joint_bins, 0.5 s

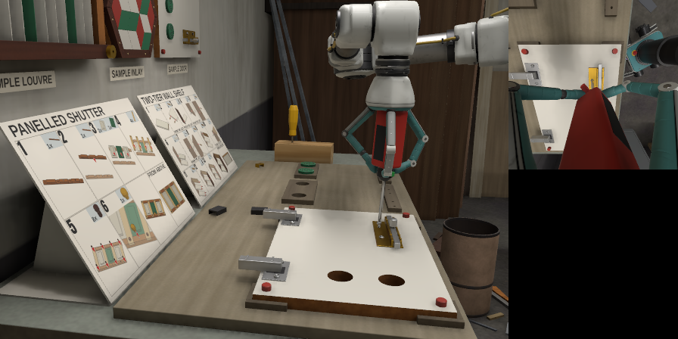R joints 80 48 -75 114 -94 100 124, 427 -143 123, 0 0 -100, -50 87 0, 25, tips 0 -18 166, 18 11 166, -15 9 166. Torso joints 375. Base. Camera 956 596 360, -33 -91 -23, -94 34 1

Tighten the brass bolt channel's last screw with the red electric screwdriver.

128 128 128 128 128 128 128 14 128 128 128 128 128 128 128 128 128 128 128 128 128
